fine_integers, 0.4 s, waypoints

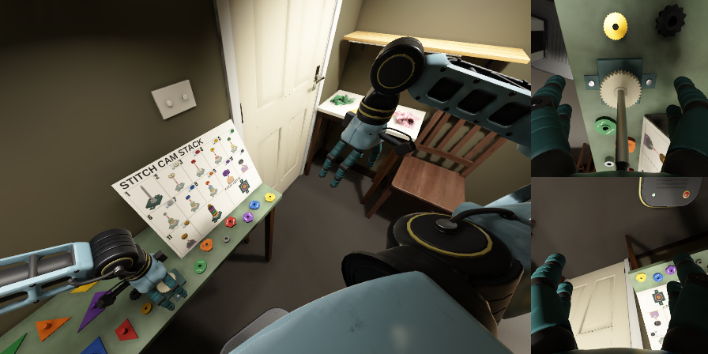R 283 -381 304, 0 0 -100, 0 100 0, 112, tips 19 -66 131, 19 66 131, -19 66 131, -19 -66 131. L 371 136 50, 0 -1 -100, 95 31 0, 112, tips 19 66 131, 19 -66 131, -19 -66 131, -19 66 131. Base. Camera 120 -42 611, 58 -35 -74, -52 -85 0
28274,-38124,30394,-6,-31395,-22,11170,1857,-6566,13119,1857,6556,13124,-1857,6556,13124,-1857,-6557,13123,37060,13637,4977,18414,25423,-76,11170,1853,6612,13100,1857,-6585,13120,-1857,-6618,13109,-1857,6578,13135,0,0,0

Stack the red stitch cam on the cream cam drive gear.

31072,-33830,27352,7,-31404,-11,7913,1857,-4517,13005,1857,4648,13070,-1857,4648,13070,-1857,-4651,13069,37093,13639,7837,18413,25422,-77,7880,1853,4463,12986,1857,-4625,13067,-1857,-4656,13059,-1857,4673,13082,58,5,-9
